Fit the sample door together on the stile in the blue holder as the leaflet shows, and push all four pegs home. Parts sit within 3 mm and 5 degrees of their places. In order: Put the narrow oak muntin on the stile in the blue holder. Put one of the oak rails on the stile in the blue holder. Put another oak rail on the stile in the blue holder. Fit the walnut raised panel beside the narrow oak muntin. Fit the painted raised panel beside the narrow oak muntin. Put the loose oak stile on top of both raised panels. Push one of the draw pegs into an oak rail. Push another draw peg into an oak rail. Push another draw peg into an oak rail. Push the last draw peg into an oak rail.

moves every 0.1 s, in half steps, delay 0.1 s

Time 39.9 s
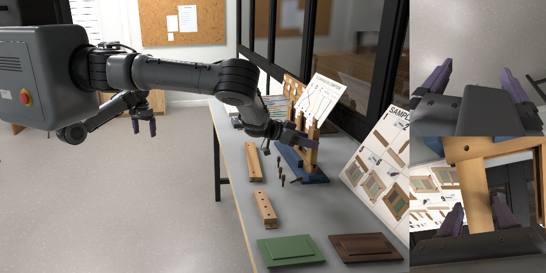C522 R594613511594534505494500600057e520542438 L425641616500600500587500450094e365611553

R449486487500500500506
R446486467499500502500
R456488442500500506514
R474496417501500515500
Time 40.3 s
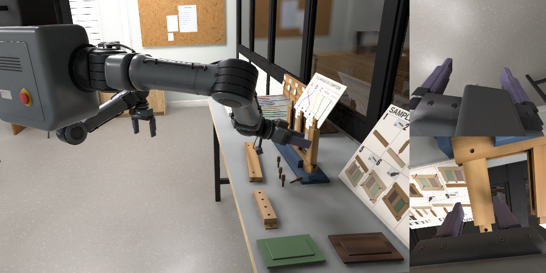C522 R585610506593535505494500600057e515541427 L425641616500600500587500450094e365611553

R490506398499500525500
R502514389498500533500e435502407
R505520386498500540500e433512417
R507524387497500542500
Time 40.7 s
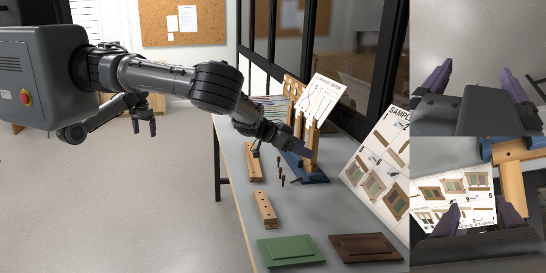C522 R583612484584554505494500600071e501541407 L425641616500600500587500450094e365610553

R511522388498502540500
R512522389498502538500
R514522390499502536500
R514526390497500535500
